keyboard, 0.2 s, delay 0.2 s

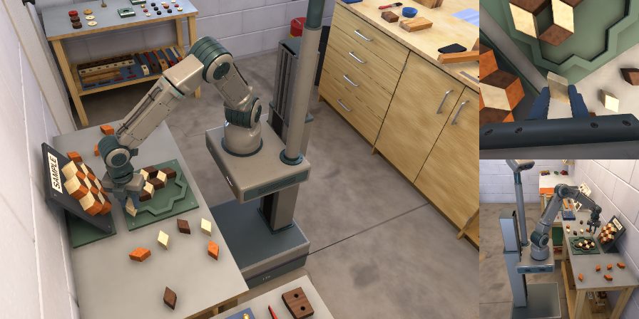R -321 905 701, 0 100 -1, 99 0 -12, 30. Base. Camera 993, 1 71 70, 100 -2 0

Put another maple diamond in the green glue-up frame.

> a2 f3 w11 q1 x8
